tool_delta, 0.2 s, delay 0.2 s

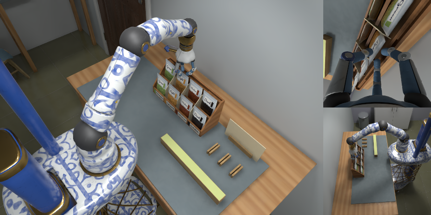R 104 853 880, -1 100 0, 79 1 61, 24, tips 0 -20 146, 17 10 147, -17 10 146. Base. Camera 1078, 0 79 61, 100 0 0

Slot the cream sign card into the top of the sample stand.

R500499506500500500487t500506500i493496500m506497500 B500500500
